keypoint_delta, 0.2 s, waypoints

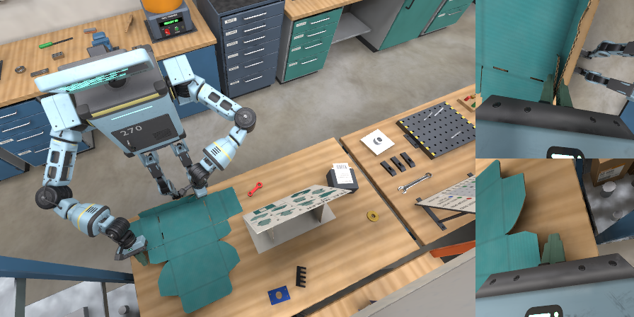R -463 1116 106, 34 76 -55, -91 13 -39, 0. L -248 1092 412, -22 97 -11, -47 -1 89, 7. Base. Camera 1151, -3 87 49, 100 4 0

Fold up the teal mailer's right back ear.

R512500505500500500500500500 L501500500501500496497500504 B500500500
